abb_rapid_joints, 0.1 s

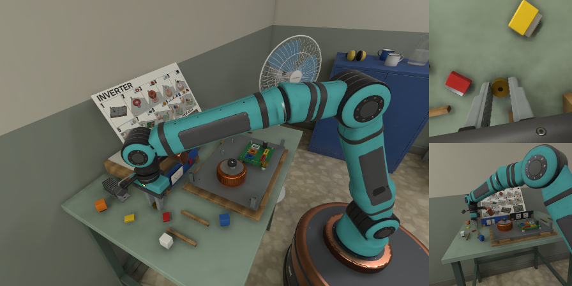R joints -55 24 82 0 75 125, 536 671 838, 0 0 -100, 94 34 0, 23. Base. Camera 77 818 1385, 62 -53 -58, -66 -75 -1
MoveAbsJ [-54.7,23.5,81.8,-0.1,74.6,125.0], vmax, fine, tool0;
g_MoveTo 23.5;
Set_base [0.0,0.0,0.0];

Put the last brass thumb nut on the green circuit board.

MoveAbsJ [-54.7,23.1,80.8,-0.1,76.1,123.8], vmax, fine, tool0;
g_MoveTo 15.3;
Set_base [0.0,0.2,0.0];
